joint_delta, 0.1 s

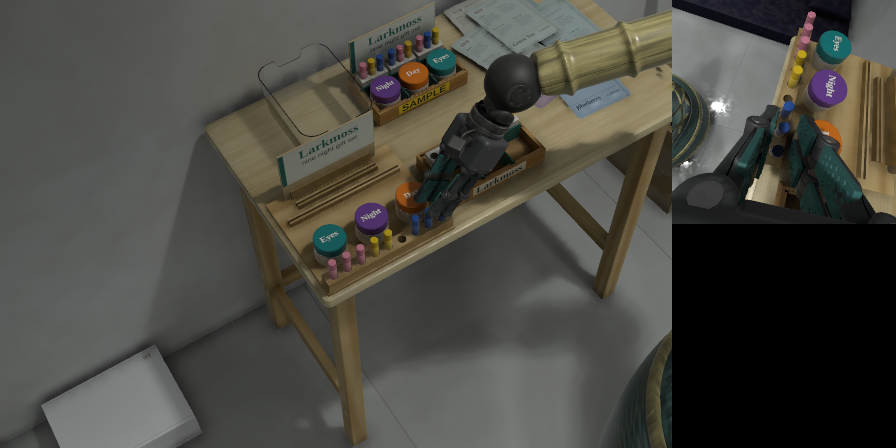R joints 103 31 73 110 -65 -46 -32, 643 116 86, -10 56 -82, 98 17 0, 23. Torso joints 441. Camera -190 521 1324, 56 -16 -81, -35 -93 -6

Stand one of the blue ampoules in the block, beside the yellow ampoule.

R500500500501500501500485
